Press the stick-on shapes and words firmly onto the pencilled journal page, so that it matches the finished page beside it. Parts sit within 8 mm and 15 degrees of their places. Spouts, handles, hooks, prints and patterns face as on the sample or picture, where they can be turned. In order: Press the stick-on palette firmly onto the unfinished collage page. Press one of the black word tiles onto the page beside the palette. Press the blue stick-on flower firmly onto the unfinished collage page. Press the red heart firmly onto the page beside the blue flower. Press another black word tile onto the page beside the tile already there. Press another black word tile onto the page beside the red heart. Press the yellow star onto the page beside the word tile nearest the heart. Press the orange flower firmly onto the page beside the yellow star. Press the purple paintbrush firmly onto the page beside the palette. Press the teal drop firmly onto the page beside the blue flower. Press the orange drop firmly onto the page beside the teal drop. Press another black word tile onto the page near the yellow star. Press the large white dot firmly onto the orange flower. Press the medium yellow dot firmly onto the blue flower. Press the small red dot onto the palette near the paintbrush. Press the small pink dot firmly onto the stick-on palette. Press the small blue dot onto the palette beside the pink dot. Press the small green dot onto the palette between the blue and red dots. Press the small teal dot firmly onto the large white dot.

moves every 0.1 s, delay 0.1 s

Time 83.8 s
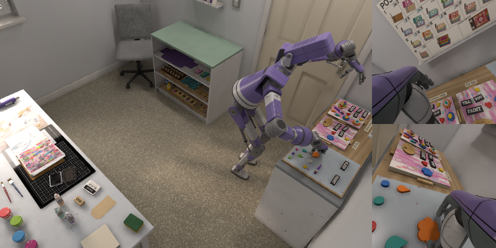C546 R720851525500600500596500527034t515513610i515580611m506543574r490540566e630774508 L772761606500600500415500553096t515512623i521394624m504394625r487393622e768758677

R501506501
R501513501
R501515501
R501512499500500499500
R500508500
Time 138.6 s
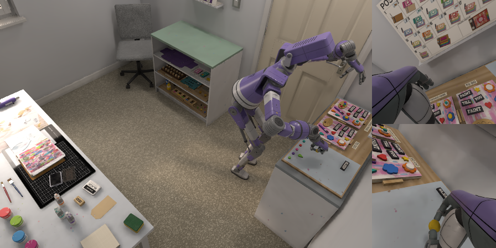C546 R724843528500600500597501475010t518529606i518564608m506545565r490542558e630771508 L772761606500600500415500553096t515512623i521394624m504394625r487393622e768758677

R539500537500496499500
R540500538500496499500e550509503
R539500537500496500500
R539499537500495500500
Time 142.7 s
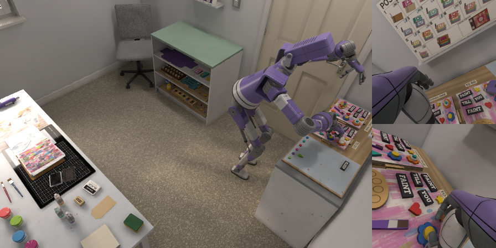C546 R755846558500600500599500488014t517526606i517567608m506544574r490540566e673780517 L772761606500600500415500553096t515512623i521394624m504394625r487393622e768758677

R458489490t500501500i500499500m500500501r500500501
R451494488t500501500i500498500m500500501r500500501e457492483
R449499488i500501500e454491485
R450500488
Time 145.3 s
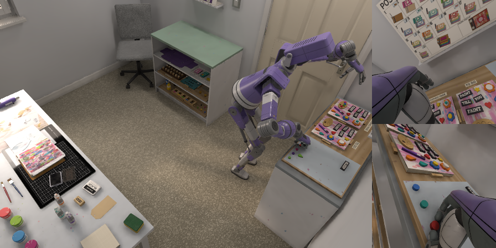C546 R702858545500600500599500489009t517530606i518565607m506544574r490540566e620776511 L772761606500600500415500553096t515512623i521394624m504394625r487393622e768758677

Rt500503500i500496500
Rt500497500i500495500
Rt500498499i500499499
Rt501502499i501498499m500500497r500500497
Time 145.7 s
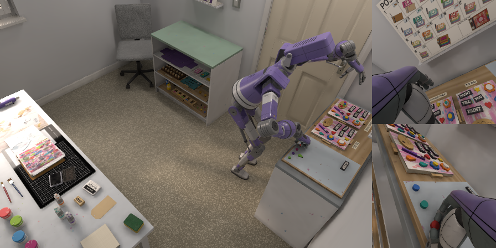C546 R702858545500600500599500489008t517530606i518561607m506543574r490540566e620776511 L772761606500600500415500553096t515512623i521394624m504394625r487393622e768758677

Rt501504498i500499499
Ri500498500m500500497r500500497
R500500500t500503499i500497499m500500497r500500497
R500498500m500500497
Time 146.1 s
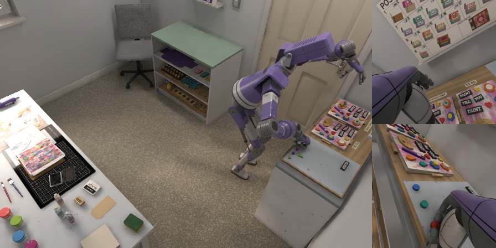C546 R702858545500600500599500489006t518532605i518562607m506544571r490540563e620776511 L772761606500600500415500553096t515512623i521394624m504394625r487393622e768758677

R500491500m500500497r500500497e499494499
R501483501i501496499m500500497r500501497e498491499
R507474505500499500500m500500497e503490498
R516469512500498500500
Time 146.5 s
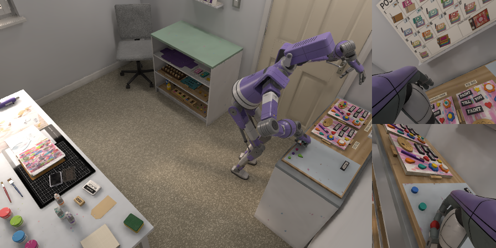C546 R702853545500600500599500488005t518532606i518561607m506544567r490541559e620773510 L772761606500600500415500553096t515512623i521394624m504394625r487393622e768758677

R528474521500497500500m500501498r500501499
R538483529
R543492533499498500500
R544497534499498500500e565513503
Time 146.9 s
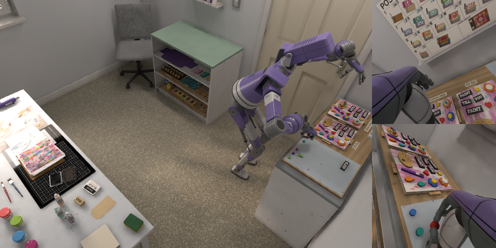C546 R717843556500600500600500492006t518532606i518561607m506545564r490542558e638777508 L772761606500600500415500553096t515512623i521394624m504394625r487393622e768758677

R544499535500497500500e564511508
R544500534e560510513
R543500533500498500500e555509517
R544499533500497499500e552507521
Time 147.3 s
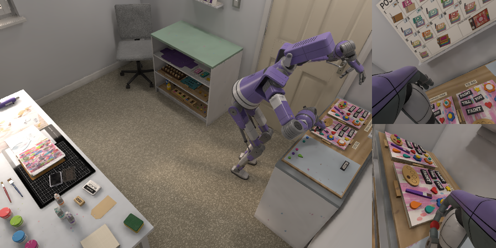C546 R735843571500600500600500496006t518532606i518561607m506545564r490542558e664781514 L772761606500600500415500553096t515512623i521394624m504394625r487393622e768758677

R543500533500497499500e549506524
R544501534e547506527
R541503531500498500500e541506528
R536505528500497500500e533506527
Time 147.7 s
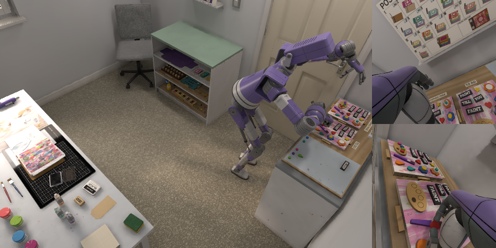C546 R752844583500600500600500499006t518532606i518561607m506545564r490542558e684783525 L772761606500600500415500553096t515512623i521394624m504394625r487393622e768758677

R523509518e520506519
R513511510500499499500
R505509503
hold
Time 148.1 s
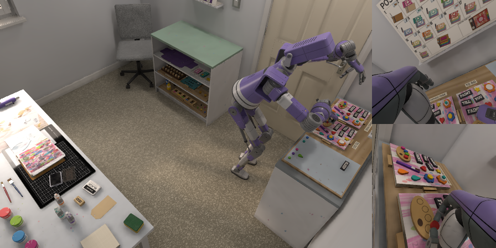C546 R761848590500600500600500501006t518532606i518561607m506545564r490542558e690786531 L772761606500600500415500553096t515512623i521394624m504394625r487393622e768758677

hold
hold
R499505500
R499509500
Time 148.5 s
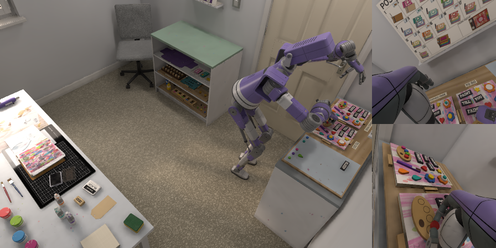C546 R760848590500600500600500501006t518532606i518561607m506545564r490542558e690786531 L772761606500600500415500553096t515512623i521394624m504394625r487393622e768758677

R499509500
R500507499t500502500i500497499
Rt500501500i500499500
Rt500499500i500501500
